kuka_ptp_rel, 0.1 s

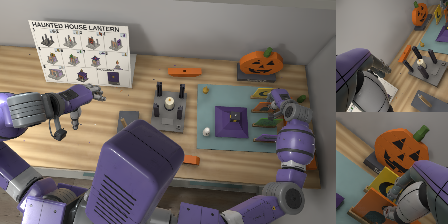R joints 85 58 -50 62 81 -52 -18, 637 -448 108, 8 0 -100, 98 20 8, 0, tips 16 40 124, 22 56 123, 4 55 121, -10 40 66. L joints 136 66 -54 131 106 -97 46, 351 180 411, 0 0 -100, -91 42 0, 96, tips 15 12 123, 21 -106 124, 4 -106 125, -13 -107 122. Torso joints 414. Base. Camera 111 -113 1146, 36 8 -93, 20 -98 0

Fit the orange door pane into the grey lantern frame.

R: GRIP(0.3)
